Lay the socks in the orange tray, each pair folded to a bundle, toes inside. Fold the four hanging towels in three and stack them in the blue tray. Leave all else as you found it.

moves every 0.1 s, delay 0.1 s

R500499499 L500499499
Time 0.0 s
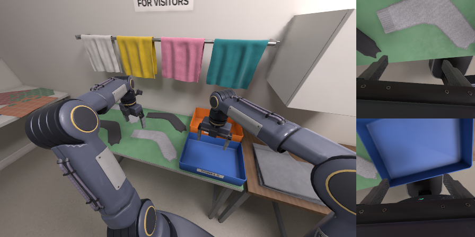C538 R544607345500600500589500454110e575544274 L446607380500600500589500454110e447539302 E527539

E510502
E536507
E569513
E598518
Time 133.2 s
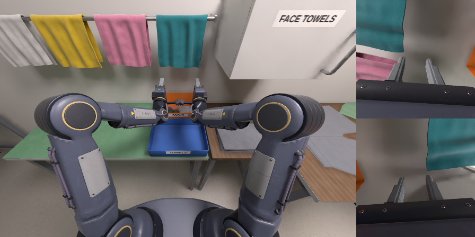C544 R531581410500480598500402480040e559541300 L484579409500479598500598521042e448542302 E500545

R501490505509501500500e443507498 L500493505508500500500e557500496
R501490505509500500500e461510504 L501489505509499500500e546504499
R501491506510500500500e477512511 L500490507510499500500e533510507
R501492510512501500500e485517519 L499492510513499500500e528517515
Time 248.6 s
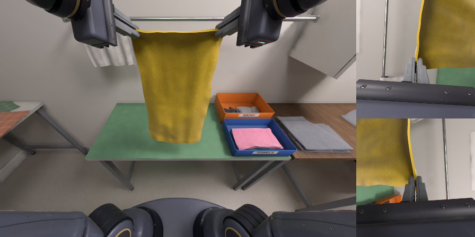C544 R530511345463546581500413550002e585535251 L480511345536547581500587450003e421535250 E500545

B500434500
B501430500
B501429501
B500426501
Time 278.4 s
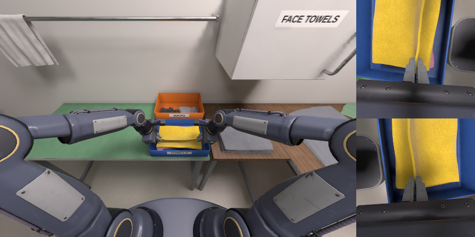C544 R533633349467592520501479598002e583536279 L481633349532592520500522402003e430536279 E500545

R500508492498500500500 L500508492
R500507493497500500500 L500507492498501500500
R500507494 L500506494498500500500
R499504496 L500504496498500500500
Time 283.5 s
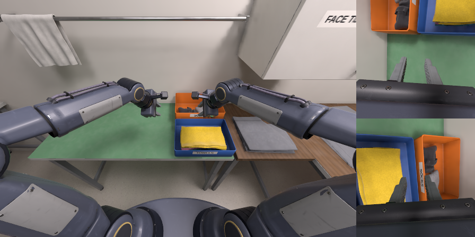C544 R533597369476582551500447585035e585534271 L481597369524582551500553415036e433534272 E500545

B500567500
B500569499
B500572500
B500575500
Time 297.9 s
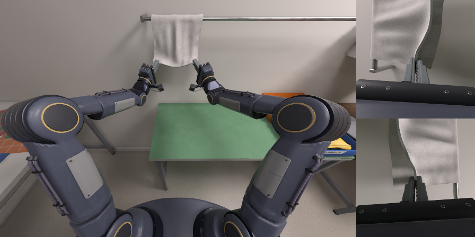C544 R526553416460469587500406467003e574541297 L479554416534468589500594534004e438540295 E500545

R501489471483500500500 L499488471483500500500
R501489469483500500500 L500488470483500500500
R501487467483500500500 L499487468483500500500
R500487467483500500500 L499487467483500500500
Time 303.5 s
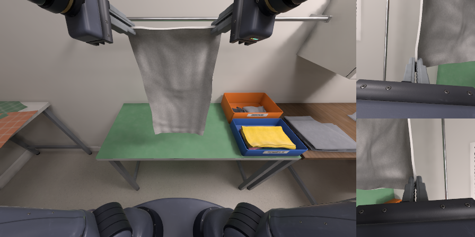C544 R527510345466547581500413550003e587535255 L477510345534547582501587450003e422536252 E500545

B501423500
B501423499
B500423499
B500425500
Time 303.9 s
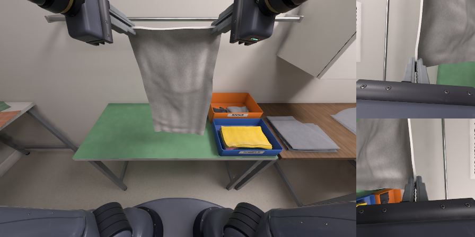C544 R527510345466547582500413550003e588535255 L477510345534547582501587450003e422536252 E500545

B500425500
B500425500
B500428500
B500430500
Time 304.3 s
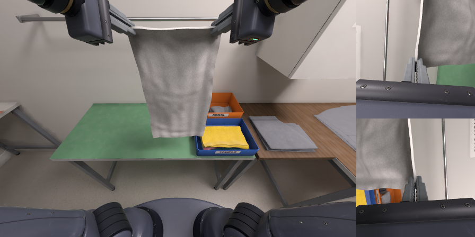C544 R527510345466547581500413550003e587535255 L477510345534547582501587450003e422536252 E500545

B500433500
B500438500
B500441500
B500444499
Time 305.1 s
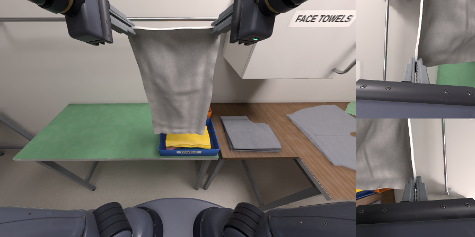C544 R527510345465547581500413550003e587535255 L477510345534547582500587450003e422536252 E500545

B500470500
B500476500
B500482500
B500488500
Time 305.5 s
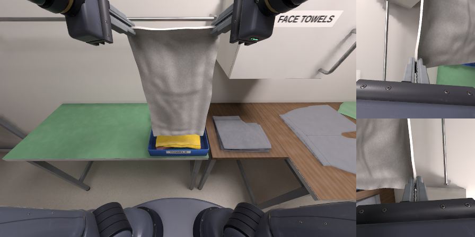C544 R527510345466547581500413550003e587535255 L477510345534547582500587450003e422536252 E500545

B500493500
hold
hold
hold
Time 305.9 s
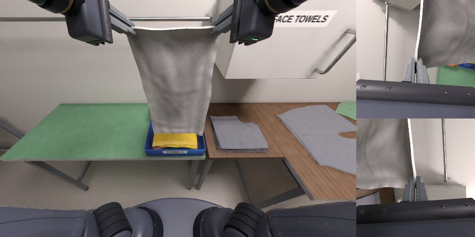C544 R527510345466547581500413550003e587535255 L477510345534547582500587450003e422536252 E500545

hold
hold
hold
R500500508499500500500 L500500508499500500500
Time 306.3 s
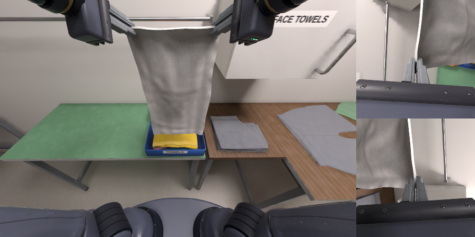C544 R527510345466547581500413550003e587535255 L477510345534547582501587450003e422536252 E500545

R499500516497500500500 L499500516497500500500
R499501522496500500500 L499501521496500500500
R499501520497500500500 L499501519497499500500
R500501518497500500500 L499501519497499501500
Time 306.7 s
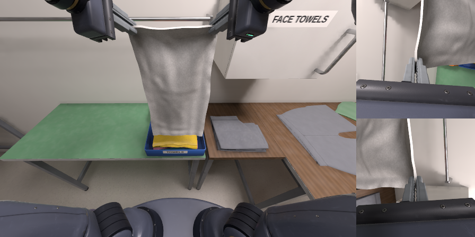C544 R527511351466549580500415553003e584534259 L477511351534549580501585447003e425534255 E500545

R500501517497501500500 L500501517497500501500
R500501517496501500500 L500501517497500500500
R499501516496500499500 L499501516497499500500
R499501515497500499500 L499500515496499500500
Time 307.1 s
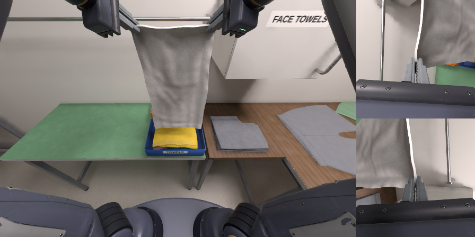C544 R527511359466553578500418557003e580532266 L477511358533553578500582443003e430533262 E500545

R500501514497500500500 L500501514496500500500
R500501513497500500500 L500501513497500500500
R500501513496500500500 L500502512497500501500
R499502512496500500500 L499502511497499501500
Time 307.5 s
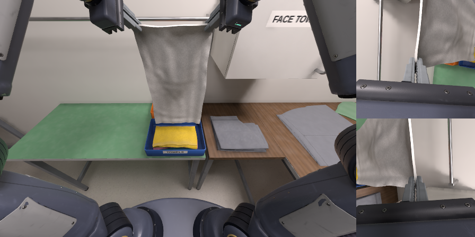C544 R527512365466557575500420561003e575532273 L476512365533557575501579439003e435532269 E500545

R500502511497500500500 L500502511497499500500
R500503511497501500500 L500503511497500500500
R501505510497501500500 L500505511497500500500
R500508511497500500500 L499507511497500500500
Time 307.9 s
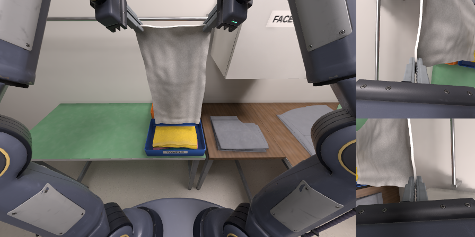C544 R526513371467561572500424565003e570533279 L476513370532561572500576435003e439532275 E500545

R500510510497500500500 L500509510497500500500
R500510507497500500500 L500510507497500500500
R500510504497500500500 L500511505497500500500
R500510502497500500500 L501510502497500500500
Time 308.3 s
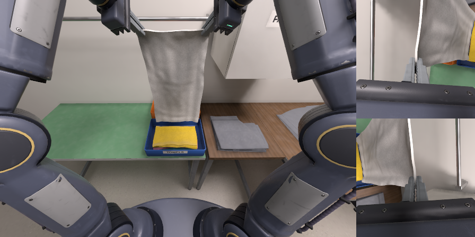C544 R526517375467564569500427568003e569534283 L476517375532564570500573432003e441533279 E500545

R500510501 L500510501
R500511500498500500500 L500510500499500500500
R500509499 L500509499499500500500
R500506499 L500506499
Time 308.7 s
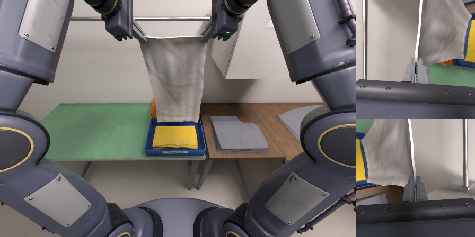C544 R526522376467566567500429570003e570534283 L476522376532566568500571430003e440533279 E500545

hold
hold
hold
hold
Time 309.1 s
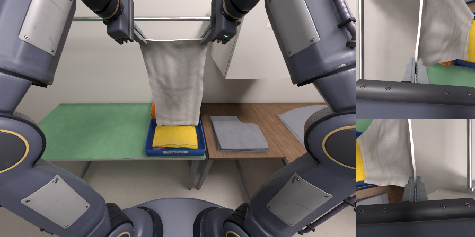C544 R526523377467567567500429571003e571534282 L476523376532567567500571429003e440533278 E500545

hold
hold
hold
L500499498
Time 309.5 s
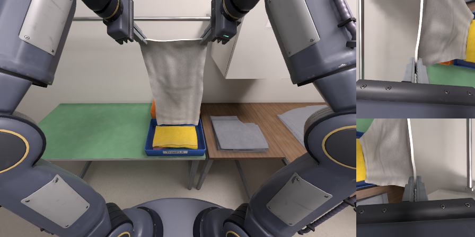C544 R526523376467567567500429571003e571534282 L476523376532567567500571429003e440533278 E500545

hold
hold
hold
hold
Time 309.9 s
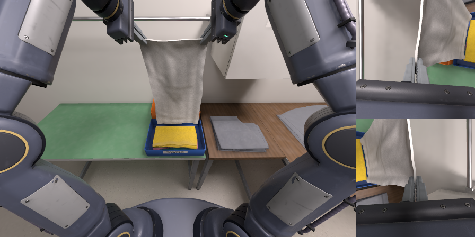C544 R526523376467567567500429571003e571534282 L476523376532567567500571429003e440533278 E500545

hold
hold
hold
hold
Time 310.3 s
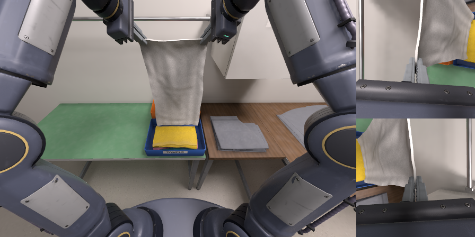C544 R526523376467567567500429571003e571534282 L476523376532567567500571429003e440533278 E500545

hold
R500501499 L499500499
R499502499 L499501500
R498502499 L498501500
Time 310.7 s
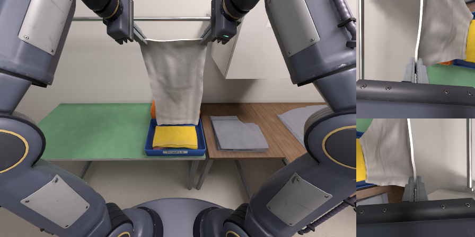C544 R526524377467567567500429571003e571534282 L476523376532567567500571429003e440533278 E500545

R498502499 L498501499
R498502499 L498501499
R498503500 L498502499
R498503500 L498502500
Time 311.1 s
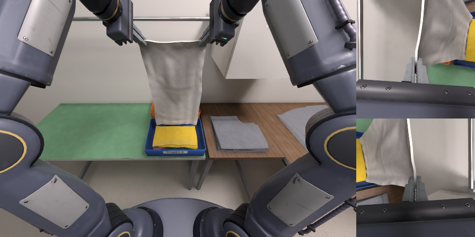C544 R526525377467567567500429571003e571534282 L475524376532567567500571429003e439533278 E500545

R498503500 L497501500
R498502499 L497501500
R498502499 L498501499
hold
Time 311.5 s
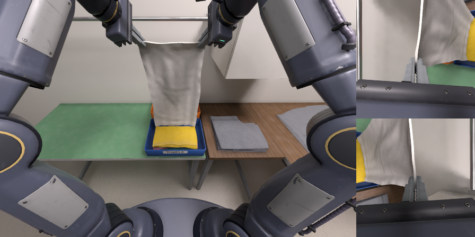C544 R525526377467567567500429571003e571534281 L474525377532567567500571429003e438533277 E500545

hold
hold
hold
hold
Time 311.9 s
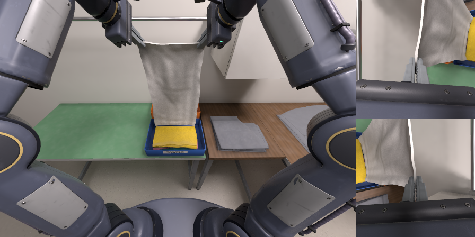C544 R524527377467567567500429571003e572534281 L474526377532567567500571429003e438533277 E500545

hold
hold
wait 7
R500499497 L500500497
R500499496 L500500496
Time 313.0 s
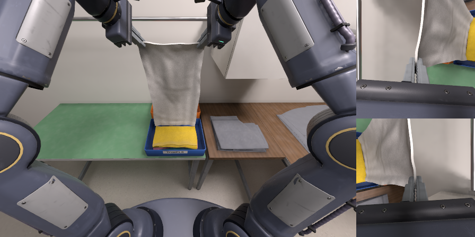C544 R524527377467567567500429571003e572534281 L474526377532567567500571429003e438533277 E500545

R501499495 L500499495
R501500496 L501499496
R501500496 L501500496
hold
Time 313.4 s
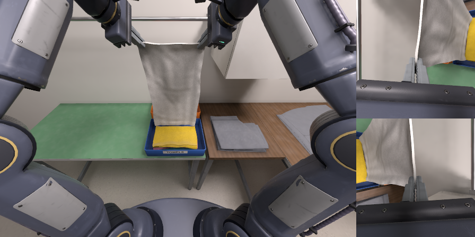C544 R524527376467567567500429571003e572534280 L474526376532567567500571429003e438533276 E500545

R500499496 L500500497
R500500497 L500500497
R500500497 L500500497
L500500497
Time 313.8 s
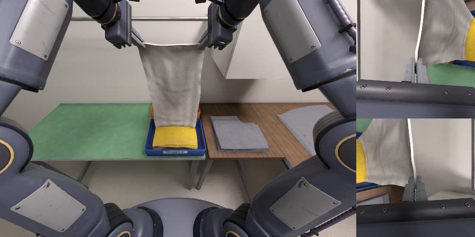C544 R524527375467567567500429571003e573533279 L474526375532567567500571429003e437533275 E500545

R500501498 L500501498
R500502498 L500501498
R500503498 L500503498
R501504498 L500504498
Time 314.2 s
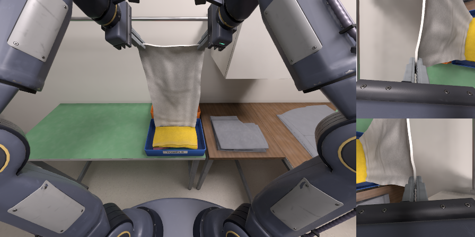C544 R524527375467567567500429571003e573533279 L474527375532567567500571429003e437533274 E500545

R501505498 L500505499
R501505499 L500505499
R500505499 L500504498
R500504498 L500503498
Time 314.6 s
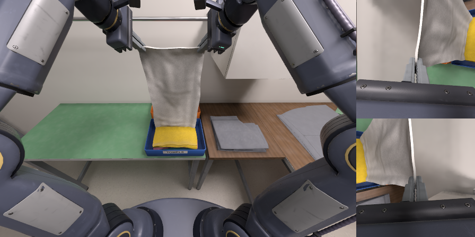C544 R525530375467567567500429571003e574533277 L474529375532567567500571429003e436533273 E500545

R500503495 L500503495
R500502492 L500503492
R500502487 L501502487
R500502484 L501501484
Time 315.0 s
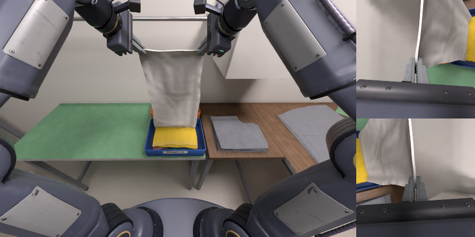C544 R525531374467567567500429571003e576533275 L474530373532567567500571429003e434533271 E500545

R500502483 L500502483
R500502483 L500502483
R500504483 L500504484
R500505485499500499500 L501505485499500500500
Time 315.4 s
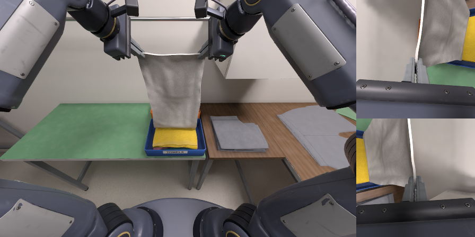C544 R525532367467566567500429570003e579533270 L474532367532567567500571429003e431533265 E500545

R501506485 L501507485
R501507485498499500500 L501507485499500500500
R501509485 L500508485499500500500
R500510485499500500500 L500509485
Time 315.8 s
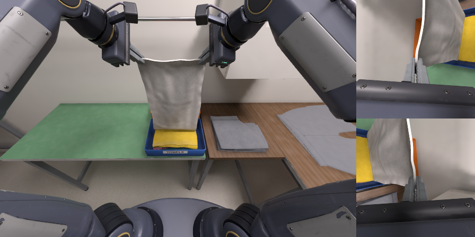C544 R525535362467567566499430571003e581533265 L475534361532567567501570429003e428533260 E500545

R500511485499500500500 L500511486498500500500
R500512485498500500500 L500513485
R501514486498500500500 L501514485498500500500
R501515486498500500500 L501515485
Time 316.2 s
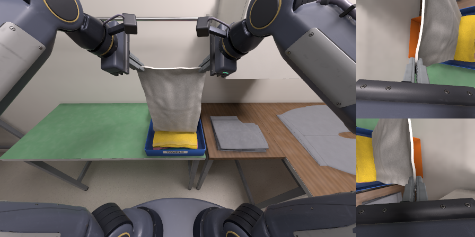C544 R525540356467569565499431572003e584534260 L475539356532569565501569427003e425534255 E500545

R501515486498500500500 L501515486498500500500
R501515487498500500500 L500514487498500500500
R501515488498500500500 L500515488497500500500
R501515488497500500500 L500515488497500500500
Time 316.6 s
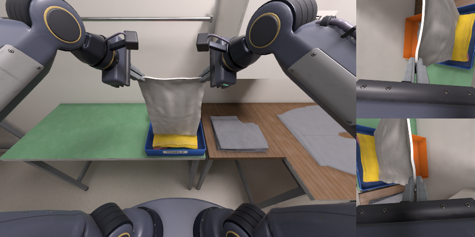C544 R525547351467570563499433574003e587535255 L475545350532570564501567426003e423536250 E500545

R500514489496500500500 L501515489497500500500
R500514490496500500500 L501514490497500500500
R501514491496500500500 L501513491496500500500
R501512492497500500500 L500512492
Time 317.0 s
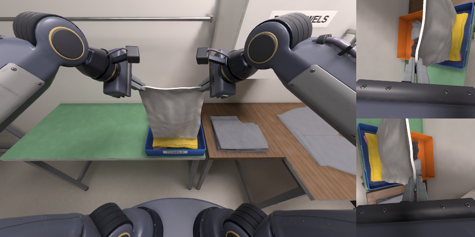C544 R525553347467573560499436577003e588535252 L475552346532573561501564423003e421537247 E500545

R501507495 L500508495498500500500
R500502497
hold
hold
